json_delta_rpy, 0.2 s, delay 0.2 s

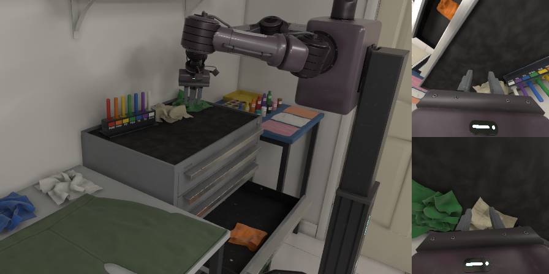R 651 -69 1041, 6 3 -100, -44 90 0, 40. L 515 129 1117, 16 -19 -97, 77 63 0, 37. Base. Camera -250 1258 1545, 48 -79 -39, -84 -55 7

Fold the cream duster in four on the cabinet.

{"right": {"position": {"x": 3.5, "y": 3.5, "z": -16.9}, "rotation": {"roll": -0.3, "pitch": 0.3, "yaw": -0.6}, "grip": 0.40}, "left": {"position": {"x": 0.1, "y": 0.4, "z": -0.1}}}
